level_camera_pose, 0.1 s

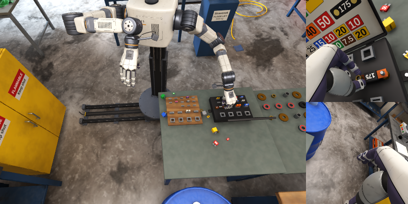R -112 639 525, 0 100 0, -22 0 -98, 96, tips 15 -12 123, 21 106 124, 4 106 125, -13 107 122, -28 104 102. L 468 1063 577, 0 100 0, -31 0 95, 1, tips 16 -36 125, 16 -59 125, 7 -44 73, -10 -40 65, -21 -39 58. Base. Camera 2019, -3 86 50, 100 4 0
R472660381500600500478500402096t500500500i500500500m500500500r500500500l500500500 L617766394500600500469500595001t500500500i500500500m500500500r500500500l500500500 B500500500

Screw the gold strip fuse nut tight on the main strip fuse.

L618766394500600500509500600000t501481492i503514494m500500497r500500497l501500497
